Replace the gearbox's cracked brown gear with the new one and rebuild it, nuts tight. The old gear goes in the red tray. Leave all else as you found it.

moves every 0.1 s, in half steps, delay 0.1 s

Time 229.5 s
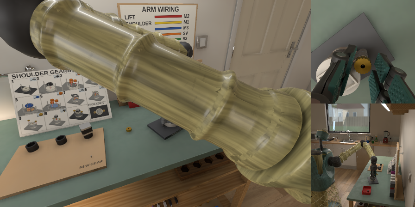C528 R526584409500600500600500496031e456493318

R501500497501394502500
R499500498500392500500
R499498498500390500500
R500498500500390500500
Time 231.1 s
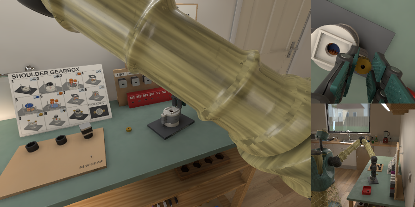C528 R526584409499600499583501556023e459487319

R502500496499608498500
R502500496499606498500
R502500496499606498500
R501500497499606498500
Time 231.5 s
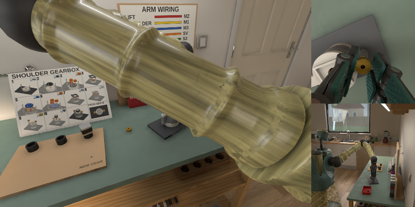C528 R526584409499600500599501489023e454496319

R501498497499604498500
R501498497499604498500
R501498497499604498500
R502498499499606498500
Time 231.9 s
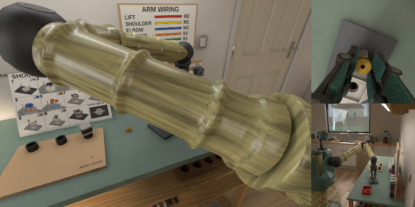C528 R526584409499600501554501416023e449509319

R500498500499604498500
R500498500499604498500
R500498500499604498500
R500498500500604500500
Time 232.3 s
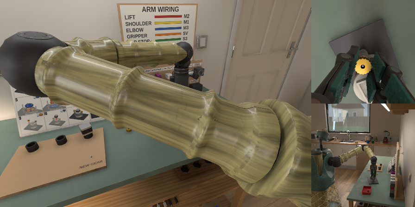C528 R526584409500600501478501403023e447519319

R501498502500604500500
R501498502500604500500
R501498502500594500500
R503498501500576500500
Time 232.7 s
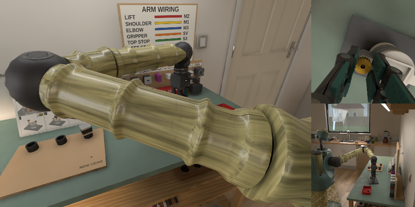C528 R526584409500600500416500446023e446526320

R503498501500548500500
R503498501500520500500
hold
hold
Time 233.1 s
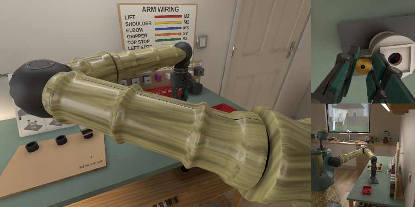C528 R526584409500600500404500473023e445528320

R502498499500500500500
hold
hold
hold
R502498499
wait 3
R503498501500474500510
R503498501500446500508
R503498501500424500500
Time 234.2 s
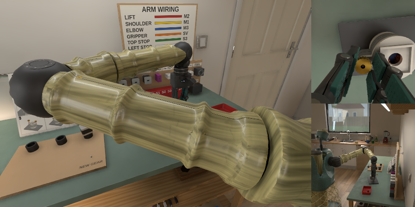C528 R526584409500600500406500466029e446527320

R500498500503408501500
R499498498501402502500
R501498497500400500500
R502500499500398500500
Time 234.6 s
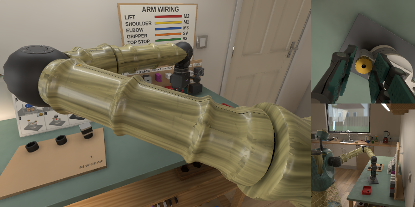C528 R526584409500600500454500411031e447518319

R500500500500398500500
R499498498500398500500
R501498497502396499500
R501498497501394502500e512460497
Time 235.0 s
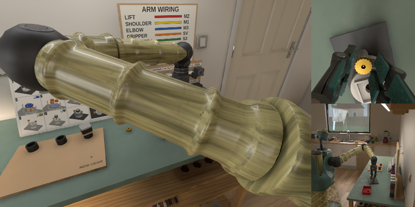C528 R526584409500600500529500404031e449509319

R499498498501394502500
R500500500500394500500
R499498498500394500500
R500498500500394500500
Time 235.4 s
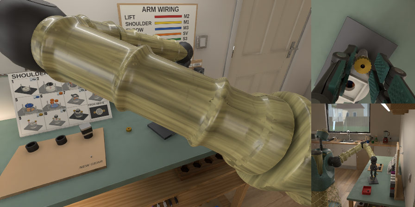C528 R526584409499600500589500454031e453499319

R502498499500396500500
R500498500501394502500
R499498498501394502500
R501500497500394500500
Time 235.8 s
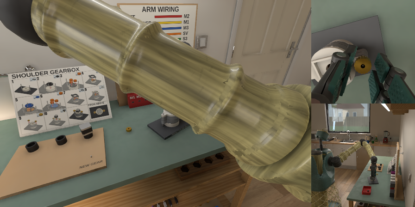C528 R526584409499600499597501522031e457491319

R501500497502394499500
R500498500500394500500
R501498497500394500500
R499498498501396502500
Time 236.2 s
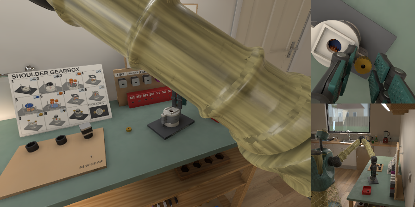C528 R526584409500600499542501591031e467475319

R499498498500396500500
R500498500500408500500
R500498500500428500500
R499498498500458500500
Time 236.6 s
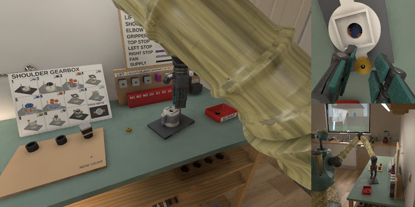C528 R526584409500600499478501598031e475465320

R499498498500484500500
hold
R502500499
hold
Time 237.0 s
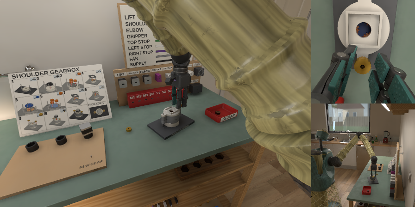C528 R526583409500600499460501592031e478462320

hold
R502500499502542499479
R502500499502582499500
R499500498500598500500
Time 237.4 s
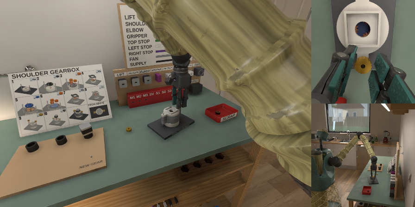C528 R526584409501600500480500598023e473467319

R499500498500600500500
R500500500500600500500
R502500499500598500500
R502500499500598500500
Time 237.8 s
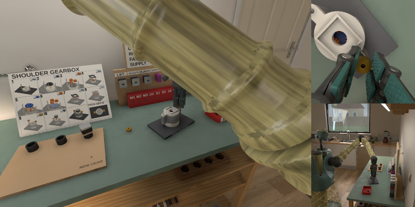C528 R526584409500600499544501590021e465477319

R502500499500600500500
R502500499501600497500
R502500499499598498500
R500500500499598498500
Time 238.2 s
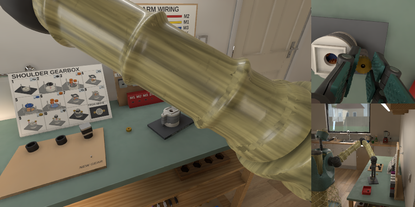C528 R526584409499600500596501527021e456492319

R502500499501600497500
R502500499501600497500
R502498499502596499500
R502498499500580500500
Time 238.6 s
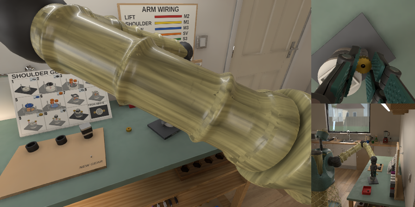C528 R526584409499600500589501454021e452503319

R502498499499564498500
R502498499499556498500
R502498499501554497500
R502498499501554497500
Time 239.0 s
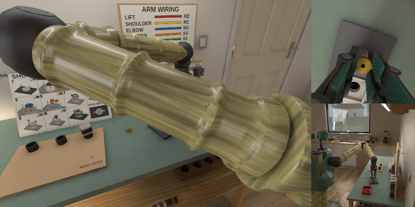C528 R526584409499600500557501418021e450509319

R502498499500556500500
R502498499500556500500
R503498501500554500500
R502498499499554498500
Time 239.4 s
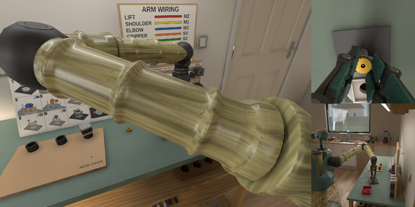C528 R526584409499600500519501402021e448513319

R502498499499556498500
R502498499502556499500
R503498501502554499500
R503498501500542500500
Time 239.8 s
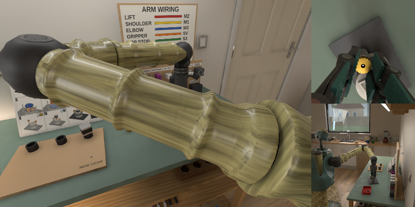C528 R526584409500600501478501402020e447518319

R503498501500528500500
R503498501500520500500
R503498501500520500500
R503498501502520499500
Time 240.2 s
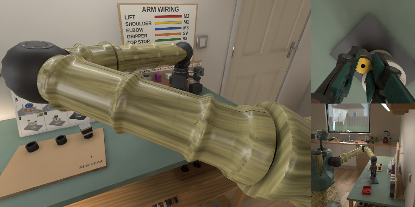C528 R526584409500600500459500409020e447519320

R503498501502520499500
R503498501500520500500
R502498499500498500500
hold
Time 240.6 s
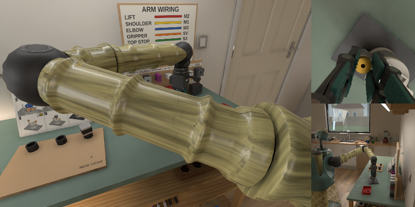C528 R526584409500600500448500415020e447520319

hold
hold
hold
R502498499500498500511
hold
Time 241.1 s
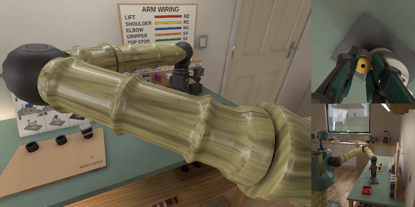C528 R526584409500600500451500413020e447520319

hold
hold
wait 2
R500486500
R499470498
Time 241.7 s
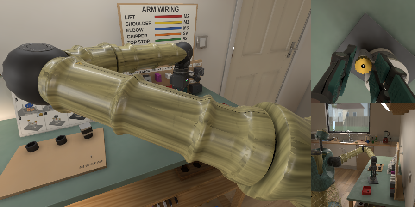C528 R526583409500600500452500412032e447520319

R490460495500496500500
R477460493500488500500
R462472488499466498500
R446490481500444500500
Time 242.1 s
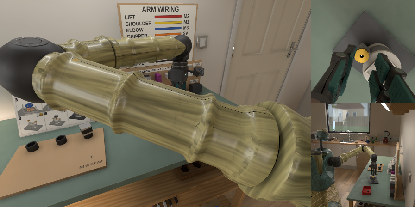C528 R523576408500600500455500410032e447517317

R428498478500430500500
R414498475500422500500
R410498471500418500500
R410498471500418500500
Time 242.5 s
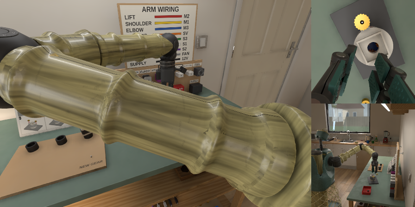C528 R506575403500600500512500401032e445511298

R408498472501418502500e500482430
R409498473499418503500
R413500473498420501500
R419500474500420500500
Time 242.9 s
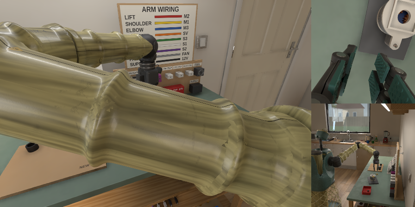C528 R488575398500600500562500422032e445508287

R431504479501420502500
R445510482499424503500
R457520487499446503500
R459530487501470502500
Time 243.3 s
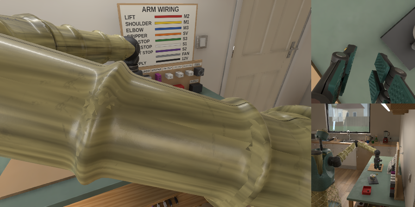C528 R473576393500600500595500470032e446503278

R465546489500488500500e491530485
R473558491
R485552495
R496534498501500502500
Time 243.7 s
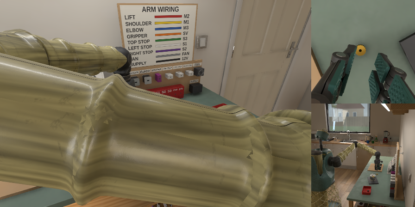C528 R465588391500600500599499484032e445509275

R502518499
R502510499
hold
hold
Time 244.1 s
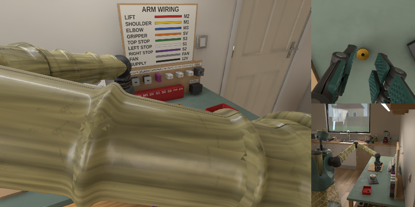C528 R465592391500600500599500484032e444510275

hold
R501522497
R498546497
R498554497
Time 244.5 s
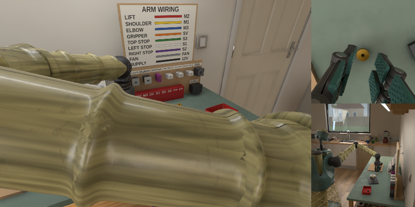C528 R465595390500600500599500484032e443513276

R499546498
R502530499
R502516499
R502506499
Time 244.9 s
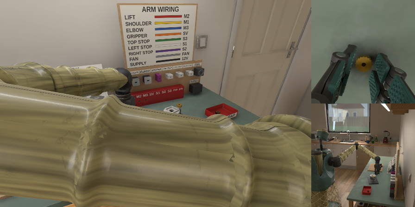C528 R465604390500600500599500484032e442516277

hold
hold
R500498500500500500482
hold
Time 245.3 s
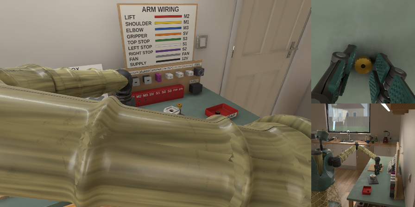C528 R465605390500600500599500484028e442516277

hold
hold
hold
hold
R501482497500500500504
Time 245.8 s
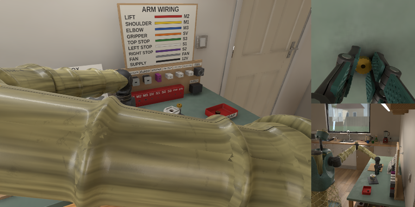C528 R465605390500600500599500484021e442516277

R501464497
R502442499
R500428500e508472490
R500420500
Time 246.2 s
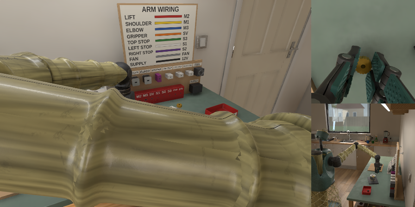C528 R465593390500600500599500484021e444511275

R502422499
R510432501500496500500
R521446499500486500500
R532466502500460500500
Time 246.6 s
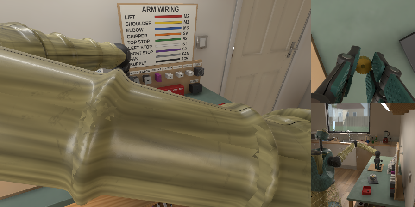C528 R467579390499600500599501488021e447503274

R543484502500434500500
R553494503500422500500
R559498501500420500500
R559498501500420500500
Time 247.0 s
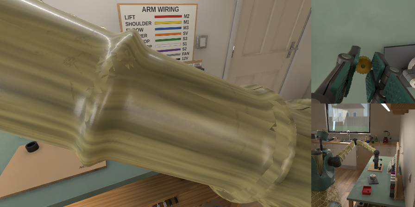C528 R478577391499600500591501542021e451491278

R560498503500420500500e524450525
R562498502502420499500e527450526
R560500503502420499500
R560498503501418497500
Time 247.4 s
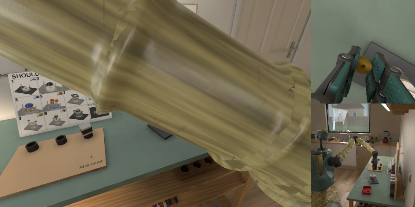C528 R491577392499600500551500586021e458479284

R560498503500420500500
R557498501500422500500
R549500500502428499500
R535504500502450499500
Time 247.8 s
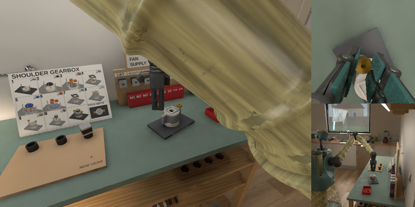C528 R503577392499600500495500600021e469465292

R521508499500474500500
R509510499499490498500
R503508501
R500504500
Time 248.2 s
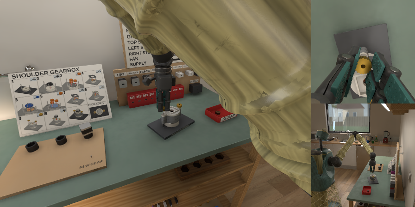C528 R506579393500600499483501598021e471463295

hold
hold
R502500499
R502502499
R503506498
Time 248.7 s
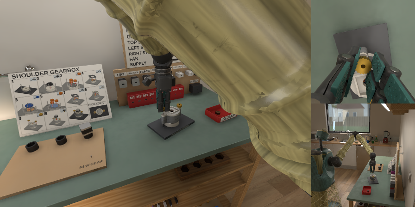C528 R506579393500600499483501599021e471463295

R502508499
R502508499
R500508500
R500508500
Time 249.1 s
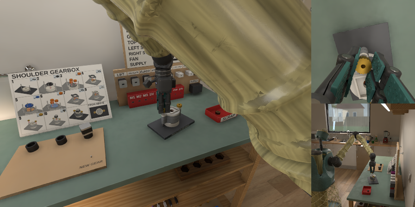C528 R506581393500600499483501599021e471463297

R502508499
R502510499
hold
R502498499
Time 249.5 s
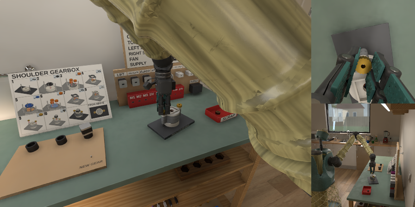C528 R506583393500600499483501599021e470464297

hold
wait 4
R504500500502526499500
R504500500502556499500
R504500500502582499500
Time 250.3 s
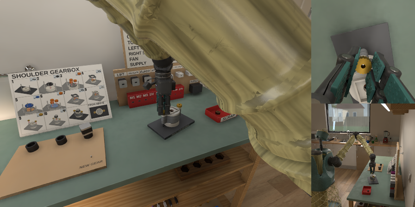C528 R506583393500600500496500600021e467467296

R504500500501600497500
R504500500501610497500
R504500500501612497500
R504500500501610497500
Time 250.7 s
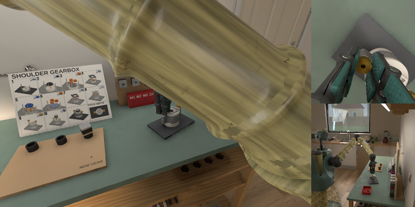C528 R506583393499600500557500582021e460477294

R505500501501610497500
R505500501501610497500
R505500501501608497500
R505500501501606497500
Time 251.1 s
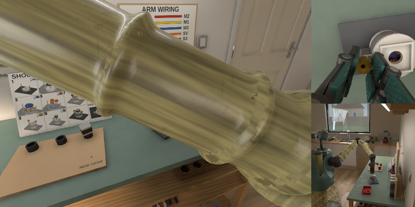C528 R506583393499600500600501504021e450494292

R505500501501606497500
R507500500499606498500e475562501
R507498500499606498500
R507498500500606496500
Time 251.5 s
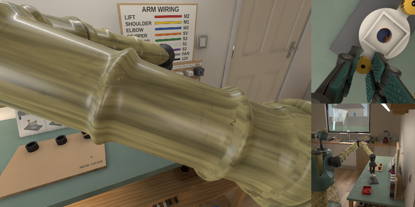C528 R506583393499600500573501432021e446506292

R507498500500606496500
R507498500501606497500
R507498500501606497500
R507498500499606498500
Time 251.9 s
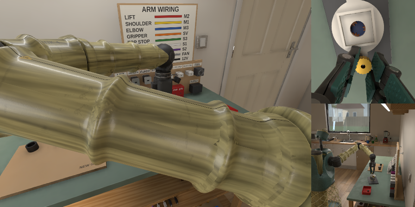C528 R506583393499600500504500400021e443515292

R507498500499606498500e489552509
R507498500499606498500
R507498500501606497500
R507498500501600497500
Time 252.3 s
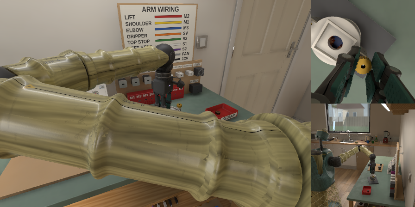C528 R506583393499600500432499427021e441524293

R507498500499582498500
R507498500499558498500
R507498500501530497500
hold
